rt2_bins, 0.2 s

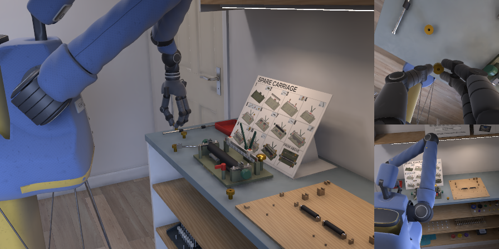R 501 151 102, 0 0 -100, 69 -73 0, 14, tips 0 -18 176, 15 19 178, -15 18 178. Base. Camera 323 -1454 597, 13 94 -30, 99 -15 -5

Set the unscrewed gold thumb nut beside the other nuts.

0 127 132 103 129 127 127 255 128 128 128 128 128 128 128 128 128 128 128 128
